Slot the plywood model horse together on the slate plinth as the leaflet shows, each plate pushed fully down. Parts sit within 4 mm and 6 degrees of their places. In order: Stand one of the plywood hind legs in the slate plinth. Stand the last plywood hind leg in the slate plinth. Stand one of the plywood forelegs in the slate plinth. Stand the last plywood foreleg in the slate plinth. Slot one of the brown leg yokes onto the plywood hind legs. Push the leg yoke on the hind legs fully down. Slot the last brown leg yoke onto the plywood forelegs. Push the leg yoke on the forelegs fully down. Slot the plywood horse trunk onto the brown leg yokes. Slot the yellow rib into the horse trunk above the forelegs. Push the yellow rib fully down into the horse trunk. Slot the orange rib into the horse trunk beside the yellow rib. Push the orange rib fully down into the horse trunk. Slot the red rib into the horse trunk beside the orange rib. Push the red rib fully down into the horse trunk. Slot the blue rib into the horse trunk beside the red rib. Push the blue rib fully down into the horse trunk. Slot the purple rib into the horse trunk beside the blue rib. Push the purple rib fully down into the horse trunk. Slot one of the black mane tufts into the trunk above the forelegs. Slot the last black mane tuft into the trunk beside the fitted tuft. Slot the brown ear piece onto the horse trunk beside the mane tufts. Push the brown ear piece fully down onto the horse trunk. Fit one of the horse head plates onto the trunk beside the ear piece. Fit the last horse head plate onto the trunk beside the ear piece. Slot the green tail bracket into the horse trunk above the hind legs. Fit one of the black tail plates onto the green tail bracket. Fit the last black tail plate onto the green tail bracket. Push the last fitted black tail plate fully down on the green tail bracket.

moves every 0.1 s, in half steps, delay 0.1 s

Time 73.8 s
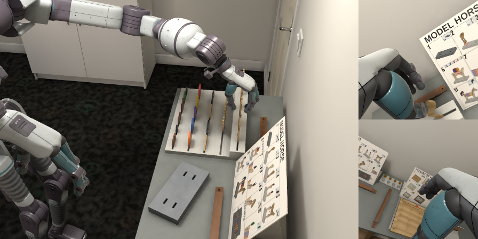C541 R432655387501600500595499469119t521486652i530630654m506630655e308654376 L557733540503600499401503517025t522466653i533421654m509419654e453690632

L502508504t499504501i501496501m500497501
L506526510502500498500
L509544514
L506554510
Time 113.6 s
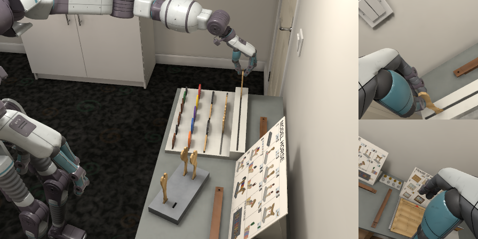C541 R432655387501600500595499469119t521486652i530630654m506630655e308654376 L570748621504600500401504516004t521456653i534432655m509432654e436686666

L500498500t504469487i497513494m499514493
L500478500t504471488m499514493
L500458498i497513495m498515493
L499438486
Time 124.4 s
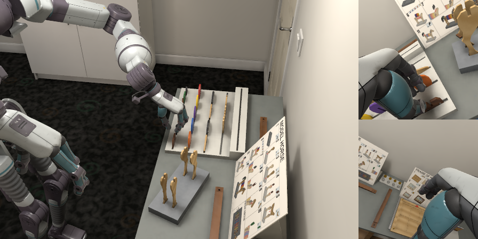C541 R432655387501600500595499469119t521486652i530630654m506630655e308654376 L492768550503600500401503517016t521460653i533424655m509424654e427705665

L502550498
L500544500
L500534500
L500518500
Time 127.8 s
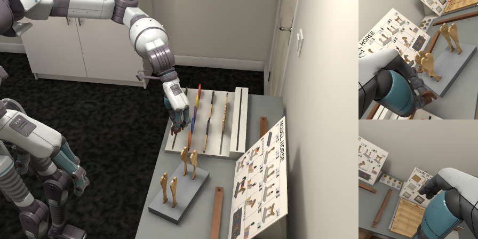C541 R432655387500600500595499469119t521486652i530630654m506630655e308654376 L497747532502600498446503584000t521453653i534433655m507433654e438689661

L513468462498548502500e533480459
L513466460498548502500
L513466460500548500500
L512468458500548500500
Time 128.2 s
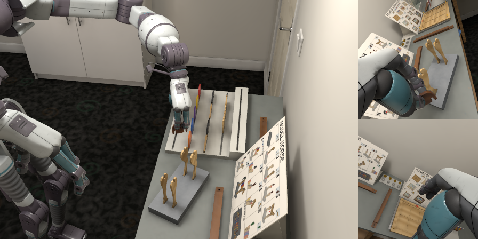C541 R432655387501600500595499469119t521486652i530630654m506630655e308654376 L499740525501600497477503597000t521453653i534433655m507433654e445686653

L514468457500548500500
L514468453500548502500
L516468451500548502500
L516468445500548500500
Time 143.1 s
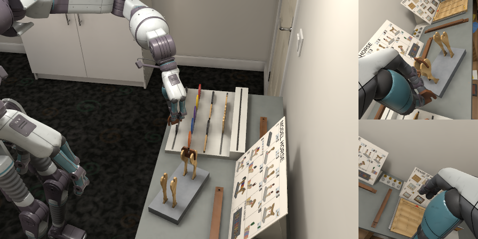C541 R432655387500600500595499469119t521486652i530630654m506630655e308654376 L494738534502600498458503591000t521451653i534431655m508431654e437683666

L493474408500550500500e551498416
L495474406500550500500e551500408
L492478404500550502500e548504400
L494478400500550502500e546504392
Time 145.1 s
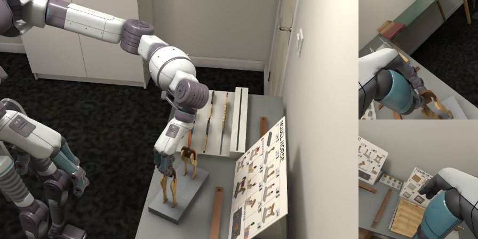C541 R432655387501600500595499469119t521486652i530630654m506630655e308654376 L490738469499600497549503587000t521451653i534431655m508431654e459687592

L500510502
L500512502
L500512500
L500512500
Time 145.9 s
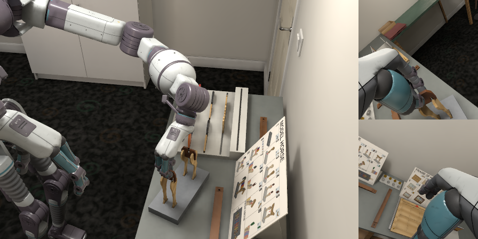C541 R432655387501600500595499469119t521486652i530630654m506630655e308654376 L490742469498600495549505587000t521451653i534432655m508431654e458690592

L500512500
L500512500
L500512500
L500512500i497516493
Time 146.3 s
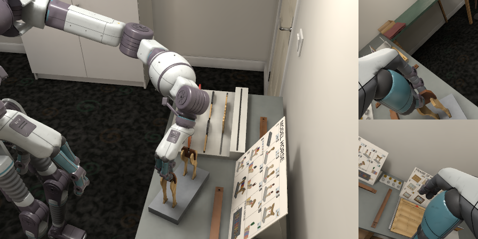C541 R432655387501600500595499469119t521486652i530630654m506630655e308654376 L490745469498600495549505587000t521451653i534432655m508431654e458691592

L500510500
L500508500
L500506500
L500506500
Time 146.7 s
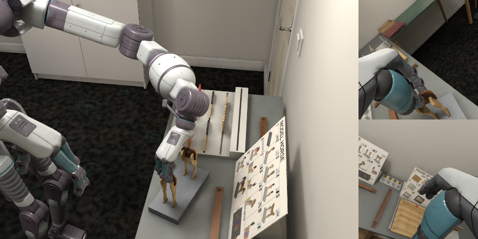C541 R432655387501600500595499469119t521486652i530630654m506630655e308654376 L490746469498600495549505587000t521451653i534432654m508431654e457692592

hold
hold
Lt502479492i497512496m500511495
Lt500493498i499504499m500504499
Lt500501500i500499500m499500500
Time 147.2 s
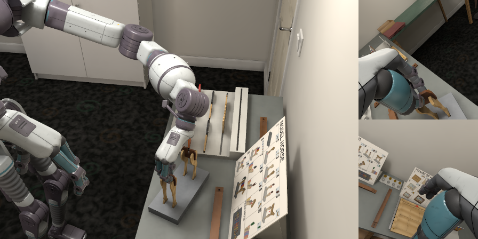C541 R432655387501600500595499469119t521486652i530630654m506630655e308654376 L490747469498600495549505587000t521451653i534432654m509431654e457693592

Lm499499500
Li500499500
Lt500500499i500499500m500498500
Lt500502500i500497500m500496500
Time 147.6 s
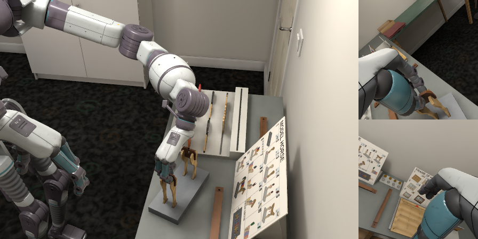C541 R432655387501600500595499469119t521486652i530630654m506630655e308654376 L490747469498600495549505587004t521454653i534431655m508430654e457693592

Lt500506500i500493500m500493500
Lt501506500i500492500m501493500
Lt501504500i499493500m501497500
hold
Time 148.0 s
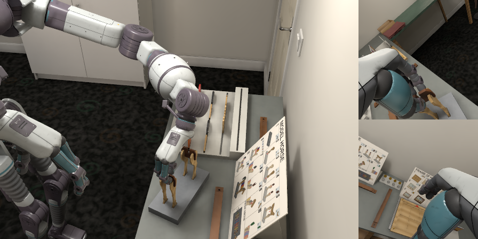C541 R432655387501600500595499469119t521486652i530630654m506630655e308654376 L490747469498600495549505587014t521459653i534425654m508423654e457693592

L500496500
L500492500i500501500
L502488500i500503500
L500488500m500501500
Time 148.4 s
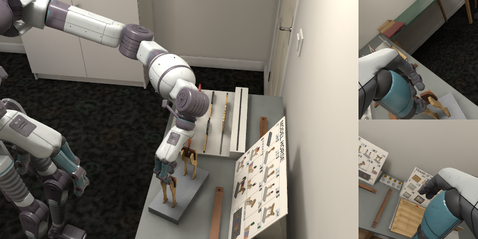C541 R432655387501600500595499469119t521486652i530630654m506630655e308654376 L490746469498600495549505587018t521460653i533421654m509423654e457692592

L500488500
R500500500 L500488502
L504490504
L504494506
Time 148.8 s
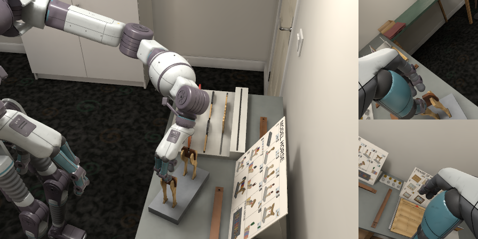C541 R432655387501600500595499469119t521486652i530630654m506630655e308654376 L490744470498600495549505587016t521460653i533424654m509424654e457691592

L506498508
L506500510
L506500510
L506502510
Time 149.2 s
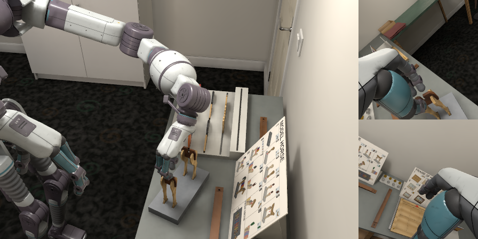C541 R432655387501600500595499469119t521486652i530630654m506630655e308654376 L491743471498600495549505587016t521460653i533424654m509424654e458691593

L504504508
L504508506
L502508502e500498502
L502508500e500496500
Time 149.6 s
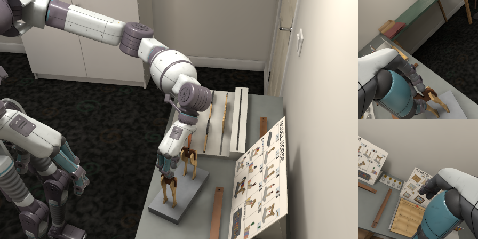C541 R432655387501600500595499469119t521486652i530630654m506630655e308654376 L492744473498600495549505587016t521460653i533424654m509424654e457692594

L500510500i501500500
L500500500
Li501500501
L502500500500500500500
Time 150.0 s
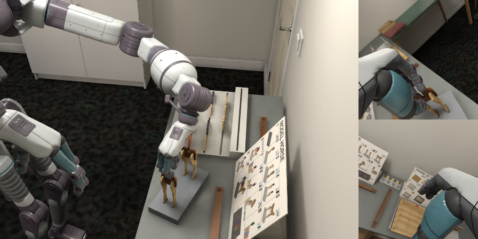C541 R432655387501600500595499469119t521486652i530630654m506630655e308654376 L492744473498600495549505587016t521460653i534425654m509424654e458691594

hold
hold
Li499499500
hold
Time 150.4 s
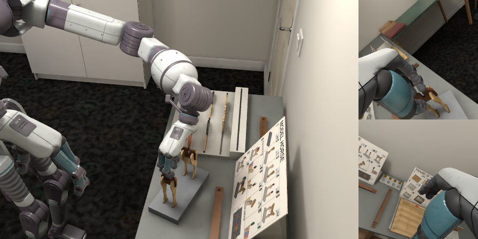C541 R432655387501600500595499469119t521486652i530630654m506630655e308654376 L492744473498600495549506587016t521460653i534425655m509424654e458691594

L500500500
L502480506
L507454514
L524436543500488500500
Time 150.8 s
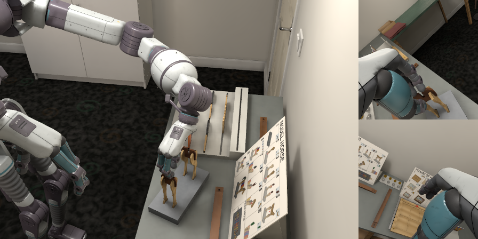C541 R432655387500600500595499469119t521486652i530630654m506630655e308654376 L492743473498600495549505587016t521460653i533424655m509424654e458691595

L539442577500474502500
L552458606500462502500e498478612
L556472612500456500500e492480620
L556482610500452500500e486482617
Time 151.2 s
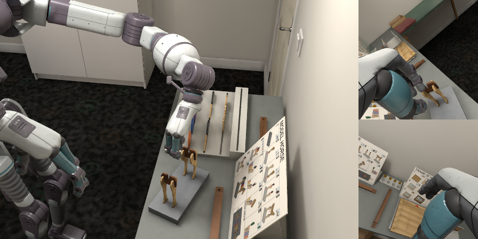C541 R432655387501600500595499469119t521486652i530630654m506630655e308654376 L499732486498600495535505594016t521460653i533424655m509424654e459686609

L550492604500452502500e480490607
L550492596500452500500e476488599
L547494592500452500500e475486589
L545500590500452500500e473486583
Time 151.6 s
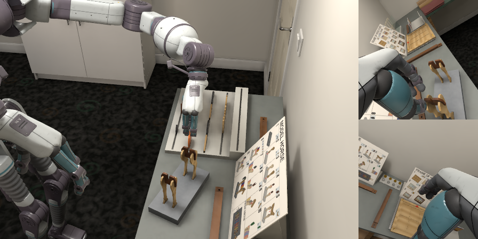C541 R432655387501600500595499469119t521486652i530630654m506630655e308654376 L510729508500600495501505600016t521460653i533424655m509424654e455683632

L545504590500452500500
L543502588500452500500
L543506586502452500500
L543506584502452500500
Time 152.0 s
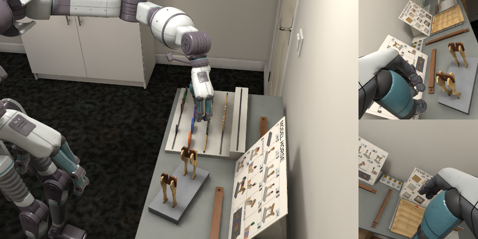C541 R432655387501600500595499469119t521486652i530630654m506630655e308654376 L519729526501600495468505594016t521460653i533424655m509424654e449680647

L543508584502452500500e476486553
L543510586500452500500e476486549
L543514588502452500500
L545516588502452498500
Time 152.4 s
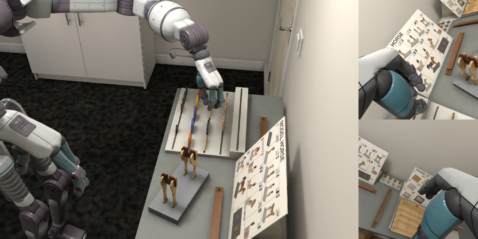C541 R432655387501600500595499469119t521486652i530630654m506630655e308654376 L528730544502600496438504578016t521460653i533424655m509424654e444678658

L545524588502452498500
L547536592502452500500
L547546592502452500500
L545564590502452500500e485514515
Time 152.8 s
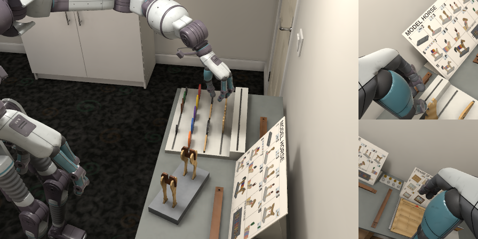C541 R432655387501600500595499469119t521486652i530630654m506630655e308654376 L537735562503600498415504553016t521460653i533424655m509424654e440678665

L541584583502454498500e488522506
L532602563502462498500e492534494
L521612539502472500500e495544486
L511598518502484500500e497540484
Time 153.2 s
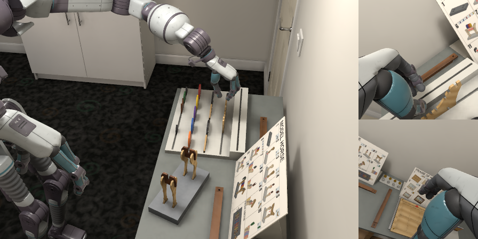C541 R432655387501600500595499469119t521486652i530630654m506630655e308654376 L545750579503600499403504524016t521460653i533424655m509424654e437683667

L504574506
L500540500
hold
hold
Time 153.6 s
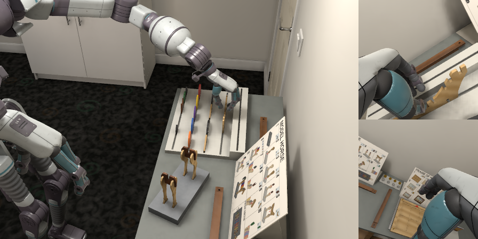C541 R432655387501600500595499469119t521486652i530630654m506630655e308654376 L547765581503600500402503517016t521460653i533424655m509424654e437689664

hold
L500504500
hold
hold
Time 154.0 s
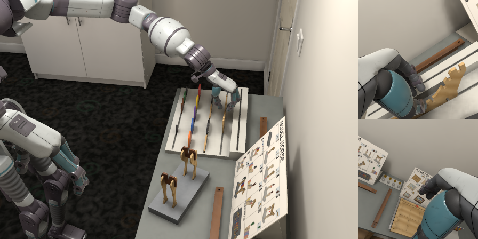C541 R432655387501600500595499469119t521486652i530630654m506630655e308654376 L547766581504600500402504517016t521460653i533424655m509424654e437689664

L500502500
hold
hold
hold
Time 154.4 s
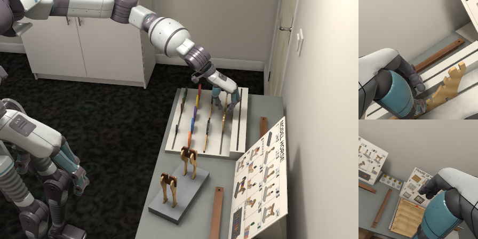C541 R432655387501600500595499469119t521486652i530630654m506630655e308654376 L547766581504600500402503517016t521460653i533424655m509424654e437689664

L502526500
L504554502
L502568502
L502554502
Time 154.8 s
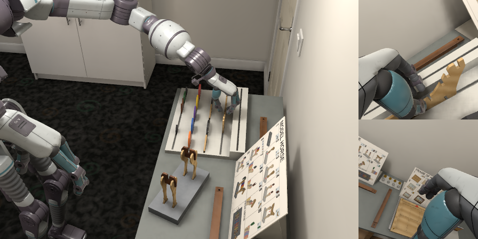C541 R432655387501600500595499469119t521486652i530630654m506630655e308654376 L547772581503600500402503517016t521460653i533424655m509424654e437692662

L500532500
hold
L500500500
hold
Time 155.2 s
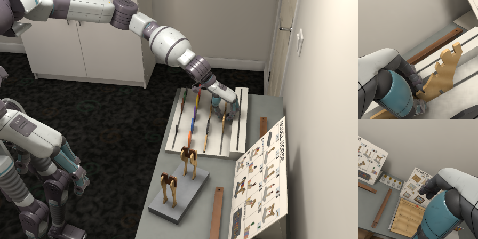C541 R432655387501600500595499469119t521486652i530630654m506630655e308654376 L547779582503600500402503517016t521460653i533424655m509424654e436695661

hold
hold
L500498500
L500496500
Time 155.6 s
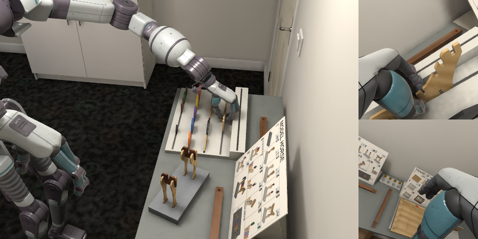C541 R432655387501600500595499469119t521486652i530630654m506630655e308654376 L547779582504600500402504517016t521460653i533424655m509424654e436695660

hold
hold
hold
L500504500t500498500i500503500m500501500
L500506500t500495500i500506500m500504500
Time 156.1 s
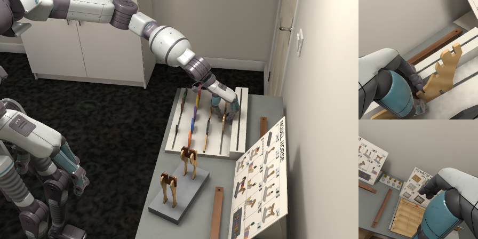C541 R432655387501600500595499469119t521486652i530630654m506630655e308654376 L547779582504600500402504517016t521460653i533424655m509424654e436695661

L500506500
Lt500495500i500506499m500504500
Lt500496500i500506499m500504500
Lt500496500i500505500m500504500
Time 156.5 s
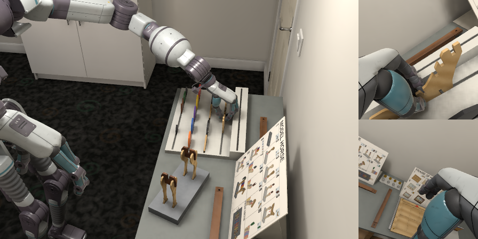C541 R432655387501600500595499469119t521486652i530630654m506630655e308654376 L547779582504600500402504517006t522455653i533430655m509428654e436695660

Lt500501500i500499500m500505500
Lt500498499i500501499m500500501
Lt501487496i499507498m500504498
Lt502475491i498512496m499508495
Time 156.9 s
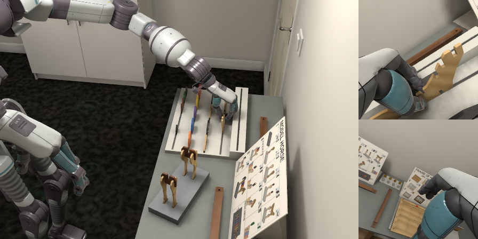C541 R432655387501600500595499469119t521486652i530630654m506630655e308654376 L547779582504600500402504517004t522456654i534431655m509432655e436695660

L500496500t503469487i496516493m498513492
L500478500i496516493e502484508
L498454498m499513493e502474512
L494424488t504471488e503466516
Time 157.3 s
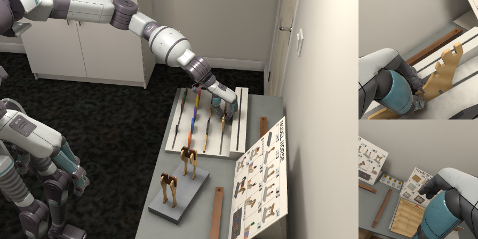C541 R432655387500600500595499469119t521486652i530630654m506630655e308654376 L547778582503600500402503517000t521452653i533432655m508432654e436694661

L487406474500504500500e505464514
L474400449500506502500e508468508
L463402427500508502500e514472497
L454414406500510502500e519480485
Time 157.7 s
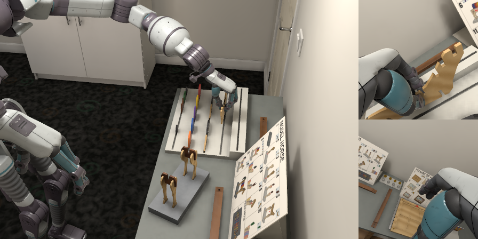C541 R432655387501600500595499469119t521486652i530630654m506630655e308654376 L545761577504600500402504519000t521452653i534433655m509432654e437688664

L450426396500512500500e523486475
L446436390500512500500e525492465
L444442388500512502500e528494457
L444446386500514502500e530496451
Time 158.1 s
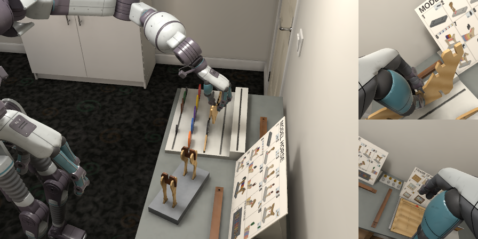C541 R432655387500600500595500469119t521486652i530630654m506630655e308654376 L535746557504600499404504526000t521452653i534433655m509432654e441685659

L442454386500514502500e532498445
L442456384500514500500e532498441
L442456384500512500500e534498433
L440462382500512502500e533500427
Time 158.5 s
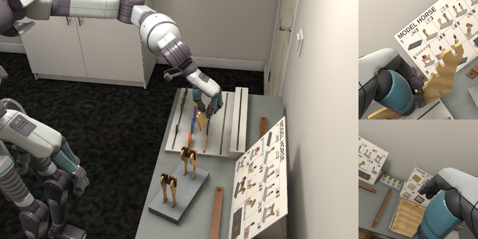C541 R432655387500600500595499469119t521486652i530630654m506630655e308654376 L523735533504600499406504535000t521452653i534433655m509432654e448684649

L442462382500512502500e533498421
L442466382500512500500e531498417
L440472382500512500500e529498413
R500500500 L440478380500512500500e527500407
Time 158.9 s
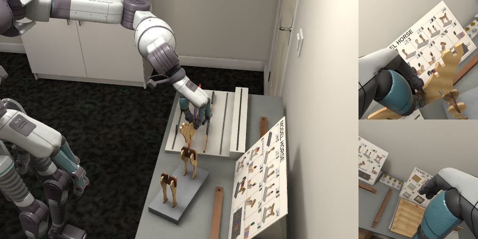C541 R432655387500600500595499469119t521486652i530630654m506630655e308654376 L511728510504600499410504543000t521452653i534433655m509432654e454684633

L442484382500510500500e522504403
L446506392500506500500e513512407
L455532410500504500500e503522422
L472548445e496526454
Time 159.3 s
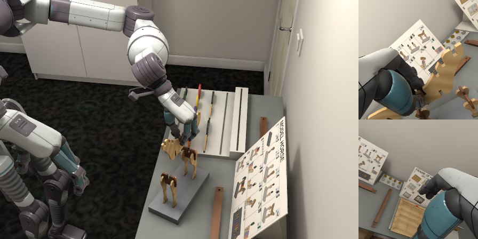C541 R432655387500600500595500469119t521486652i530630654m506630655e308654376 L499725486503600499413504549000t521452653i534433655m509432654e459685614

L489548480
L500530500
hold
L500500502
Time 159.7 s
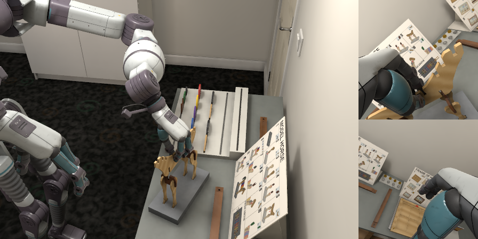C541 R432655387500600500595499469119t521486652i530630654m506630655e308654376 L496734479503600499413503549000t521452653i534433655m509432654e458689608

hold
hold
hold
hold
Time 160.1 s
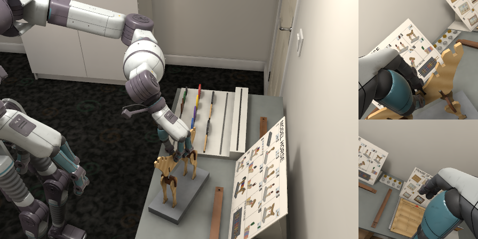C541 R432655387501600500595499469119t521486652i530630654m506630655e308654376 L496734479504600499413504549000t521452653i534433655m509432654e457690608

L500504502496498502500
L498508500496496504500
L498512500
L500510498
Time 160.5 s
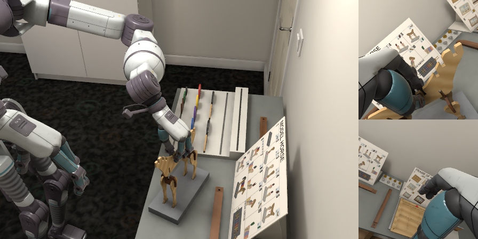C541 R432655387501600500595499469119t521486652i530630654m506630655e308654376 L496735479502600497412503548000t521452653i534433655m509432654e457691608

L500512500
L500514500
L500514502
L500512502
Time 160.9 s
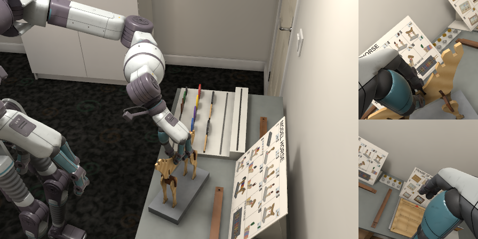C541 R432655387501600500595499469119t521486652i530630654m506630655e308654376 L495737479502600497412503548000t521452653i534433655m509432654e457692608

L500512500
L500512500
L500512500
L500510500
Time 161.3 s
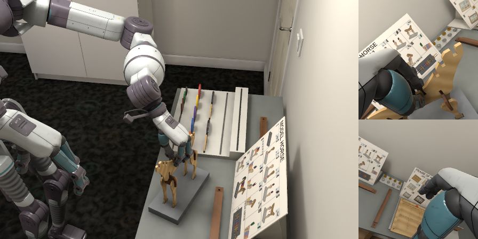C541 R432655387501600500595499469119t521486652i530630654m506630655e308654376 L495740479502600497412503548000t521452653i534433655m509432654e456693608

L500512500t505471488i496516493
L500512500
L500512500
L500512500
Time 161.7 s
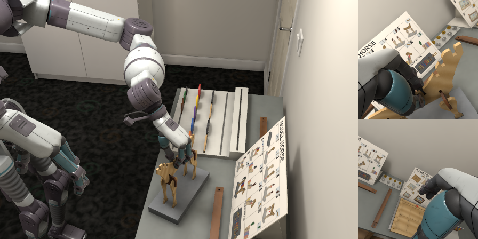C541 R432655387501600500595499469119t521486652i530630654m506630655e308654376 L495742479502600497412503548000t521452653i532432655m509432654e456694608

L500512500
L500512500
L500510500e500498500
L500512500
